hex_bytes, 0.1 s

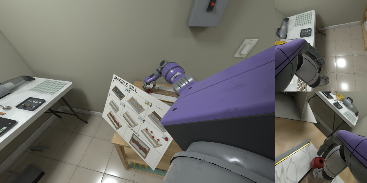R 94 492 585, 0 100 0, -100 0 -9, 35, tips 15 22 124, 24 71 125, 7 71 125, -10 40 66. L -562 44 22, 14 91 -40, 30 -42 -85, 30, tips 15 -24 125, 23 -69 125, 6 -69 125, -10 -40 66. Base. Head -49 41. Camera 547, 0 66 75, 100 0 0

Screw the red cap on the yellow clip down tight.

7FC8038067FF80180CA7280481D8008017F38008007E6800800800800800800800800800800B0D800800800800800800800800800800800800800800800800800
